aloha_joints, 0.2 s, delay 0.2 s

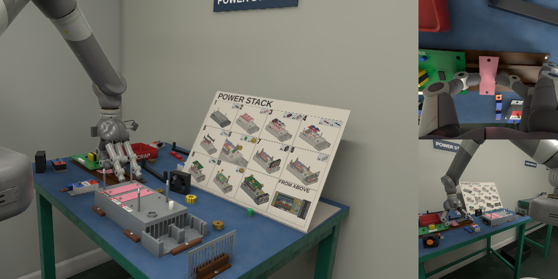R joints -37 49 -18 91 5 51 102, 607 229 14, -1 -4 -100, -25 -97 4, 27, tips 0 -27 158, 30 116 164, 0 23 160, -30 117 163. Torso joints 747. Base. Camera -134 -564 391, 84 49 -24, 51 -86 6
[-0.638, 0.864, -0.319, 1.594, 0.080, 0.885, 1.778, 0.17, 0.000, -0.027, 0.158, 0.030, 0.116, 0.164, 0.000, 0.023, 0.160, -0.030, 0.117, 0.163, 0.747, 0.000, 0.000, 0.000]

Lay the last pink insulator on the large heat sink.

[-0.639, 0.858, -0.320, 1.595, 0.078, 0.890, 1.776, 0.16, 0.000, -0.026, 0.158, 0.030, 0.120, 0.160, 0.000, 0.022, 0.160, -0.030, 0.116, 0.164, 0.747, 0.000, 0.000, 0.000]
